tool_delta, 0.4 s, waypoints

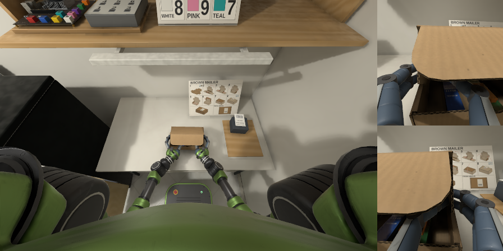R 85 818 372, -4 5 100, 100 -7 4, 0, tips 0 9 139, 12 26 146, -12 25 146. L -93 819 367, 9 7 99, 99 8 -9, 42, tips 0 17 144, 12 -44 147, -12 -42 146. Base. Head 0 60. Camera 924, 0 87 50, 100 0 0

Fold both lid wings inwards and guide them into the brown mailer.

R499499499500498500500t500506496i500488497m500497499 L498502430487488501521t500518501i500499500m500499500 E496500
